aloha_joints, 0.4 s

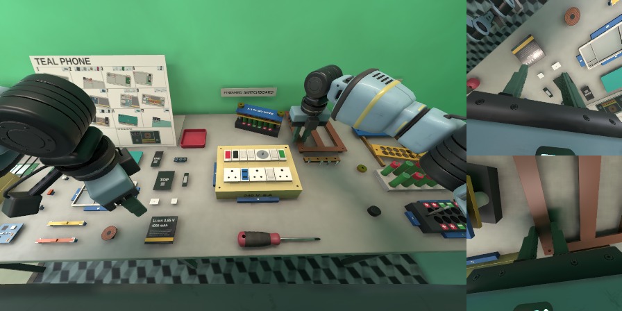R joints 110 30 -81 66 81 -91 35, 637 -238 28, 0 0 -100, 2 -100 0, 23. L joints 130 55 -90 137 100 -92 -145, 356 209 125, 0 1 -100, 73 68 0, 55. Torso joints 371. Base. Head 0 50. Camera 204 0 448, 64 0 -77, 0 -100 0
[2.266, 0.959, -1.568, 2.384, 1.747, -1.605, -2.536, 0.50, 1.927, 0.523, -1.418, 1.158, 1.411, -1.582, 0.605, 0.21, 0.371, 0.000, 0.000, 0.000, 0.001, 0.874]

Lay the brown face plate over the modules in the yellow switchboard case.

[2.266, 0.960, -1.568, 2.384, 1.747, -1.604, -2.536, 0.50, 1.988, 0.527, -1.384, 1.173, 1.434, -1.664, 0.613, 0.00, 0.371, 0.000, 0.000, 0.000, 0.003, 0.873]
